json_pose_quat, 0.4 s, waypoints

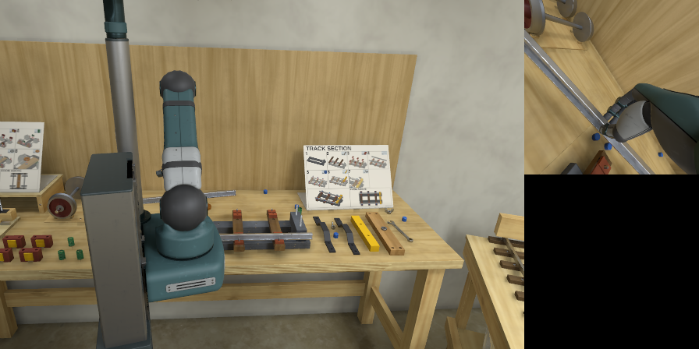R 106 586 134, 11 0 -99, -5 100 0, 7, tips 16 35 125, 21 58 125, 4 57 125. Base. Camera -25 -825 781, 30 88 -37, 95 -31 4
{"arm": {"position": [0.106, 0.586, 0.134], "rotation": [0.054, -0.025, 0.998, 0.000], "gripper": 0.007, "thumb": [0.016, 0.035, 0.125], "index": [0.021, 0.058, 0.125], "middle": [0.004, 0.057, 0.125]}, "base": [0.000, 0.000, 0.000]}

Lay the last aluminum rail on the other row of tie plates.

{"arm": {"position": [0.105, 0.585, 0.134], "rotation": [0.056, -0.028, 0.998, 0.000], "gripper": 0.000, "thumb": [0.016, 0.046, 0.121], "index": [0.021, 0.052, 0.123], "middle": [0.004, 0.053, 0.123]}, "base": [0.000, 0.000, -0.200]}
